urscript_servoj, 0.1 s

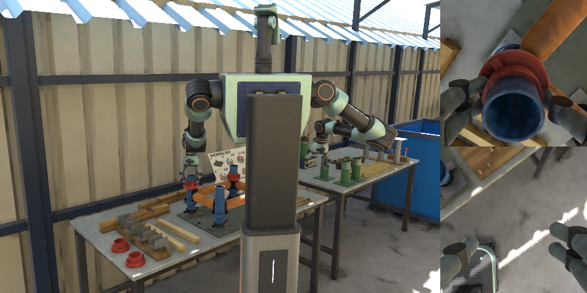R joints -15 57 122 47 -78 117, 420 -388 319, 29 0 -96, 0 -100 0, 73, tips 0 -46 145, 12 45 147, -12 45 147. L joints 40 0 47 0 -87 69, 614 238 205, 0 1 -100, -35 -94 -1, 49, tips 0 34 145, 12 -33 147, -12 -32 146. Torso joints 873. Base. Camera -1304 357 827, 97 -14 -22, -14 -99 1
servoj([-0.2586, 1.0027, 2.1331, 0.8170, -1.3630, 2.0488]) # right
rq_move(107) # right
set_thumb([0.000, -0.046, 0.145]) # right
set_index([0.012, 0.045, 0.147]) # right
set_middle([-0.012, 0.045, 0.147]) # right
servoj([0.6910, -0.0001, 0.8254, -0.0053, -1.5134, 1.2125]) # left
rq_move(156) # left
set_thumb([0.000, 0.034, 0.145]) # left
set_index([0.012, -0.033, 0.147]) # left
set_middle([-0.012, -0.032, 0.146]) # left
set_torso([0.873])
set_base([0.000, 0.000, 0.0000])

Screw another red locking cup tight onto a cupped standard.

servoj([-0.2581, 1.0016, 2.1324, 0.8166, -1.3635, 2.0479]) # right
set_thumb([0.000, -0.047, 0.146]) # right
set_index([0.012, 0.044, 0.147]) # right
servoj([0.7094, 0.0002, 0.7310, -0.0052, -1.4340, 1.2129]) # left
rq_move(185) # left
set_thumb([0.000, 0.004, 0.135]) # left
set_index([0.012, -0.008, 0.140]) # left
set_middle([-0.012, -0.007, 0.138]) # left
set_base([0.000, 0.000, -0.0001])
